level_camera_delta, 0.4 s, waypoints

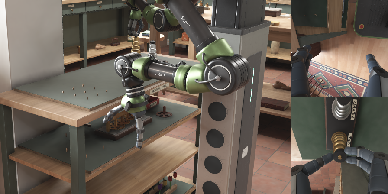R -39 414 2283, -1 100 -1, -46 -2 -89, 23, tips 0 -21 129, 12 19 130, -12 19 131. L -60 573 1373, -31 92 23, 74 39 -55, 126, tips 0 75 145, 12 -74 147, -12 -74 147. Base. Camera 565, 1 31 95, 100 -3 0

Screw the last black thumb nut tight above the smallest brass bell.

R501500501501446500484t500505498i500496498m500496498 L500500500500500500500 B500500500
